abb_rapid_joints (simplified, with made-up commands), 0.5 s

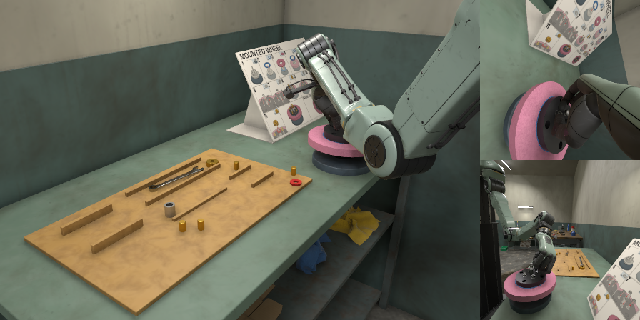R joints 16 26 89 -33 -89 1, 630 -281 103, -34 -35 -87, 82 -57 -9, 2, tips 21 40 129, 24 68 131, 8 53 77, -14 51 69. Torso joints 693. Base. Camera -116 556 493, 75 -52 -41, -57 -82 0
MoveAbsJ [15.6,26.4,89.0,-33.0,-88.9,0.9], v10, fine, tool0;
g_MoveTo 1.5;
Set_thumb [21.2,40.1,129.3];
Set_index [24.5,68.2,131.0];
Set_middle [8.1,53.3,76.9];
Set_ring [-13.5,51.2,69.0];
Set_torso [693.5];
Set_base [0.0,0.0,0.0];

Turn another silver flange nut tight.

MoveAbsJ [24.1,19.0,100.7,-4.6,-78.3,-40.3], v300, fine, tool0;
g_MoveTo 9.6;
Set_thumb [21.3,37.0,129.2];
Set_index [23.4,75.5,130.7];
Set_middle [8.1,53.4,76.8];
Set_ring [-13.5,51.2,69.2];
Set_base [0.1,0.0,0.0];
